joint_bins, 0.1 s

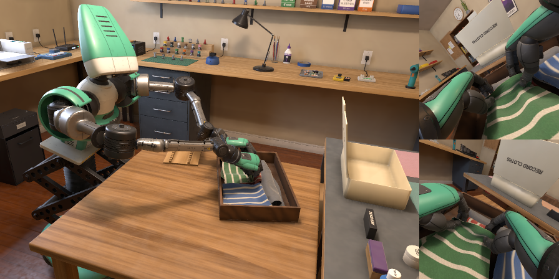R joints 108 27 -100 63 94 -27 23, 766 -45 785, 11 37 -92, 93 30 22, 1, tips 16 40 123, 24 56 125, 6 55 124, -10 43 56, -22 42 51. L joints 109 23 -107 85 18 -62 106, 748 42 785, 52 -3 -85, -84 -17 -51, 0, tips 15 -42 122, 24 -56 125, 6 -56 124, -10 -43 56, -22 -41 51. Torso joints 105. Base. Camera 842 -1147 1425, -20 89 -42, 97 24 4

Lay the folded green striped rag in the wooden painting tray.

127 128 130 126 131 128 124 26 127 117 130 129 136 129 128 136 129 128 127 131 128 127 129 128 128 128 127 128 130 127 27 128 139 130 128 120 129 128 120 129 128 128 130 128 129 131 128 128 128 128
